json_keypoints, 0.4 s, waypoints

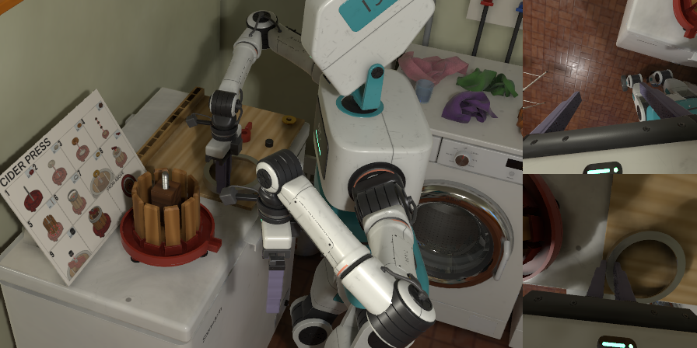R 354 -201 43, -1 1 -100, -39 -92 0, 16. L 270 339 259, 0 0 -100, 0 -100 0, 128. Base. Camera 377 1271 1243, -6 -78 -62, -100 5 5
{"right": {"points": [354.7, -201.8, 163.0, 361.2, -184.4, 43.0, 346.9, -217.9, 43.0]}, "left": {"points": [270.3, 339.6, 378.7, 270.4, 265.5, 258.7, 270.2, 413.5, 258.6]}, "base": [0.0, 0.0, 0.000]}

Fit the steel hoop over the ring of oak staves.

{"right": {"points": [368.1, -181.5, 286.0, 371.8, -172.3, 166.0, 363.9, -190.7, 166.0]}, "left": {"points": [269.8, 339.8, 378.8, 270.0, 265.7, 258.9, 269.8, 413.7, 258.8]}}
